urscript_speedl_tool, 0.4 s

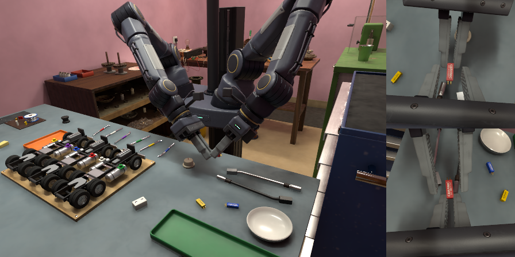R 29 366 611, 57 69 -45, -39 -26 -88, 9. L 56 354 604, -62 79 4, 39 26 88, 32. Camera 426, -2 42 91, 100 4 0

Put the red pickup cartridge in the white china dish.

speedl(in_tool([0.000, 0.000, 0.000, 0.00, 0.00, 0.00]), a=5) # right
rq_move(255) # right
speedl(in_tool([0.000, -0.002, 0.001, 0.00, 0.00, 0.00]), a=5) # left
rq_move(254) # left
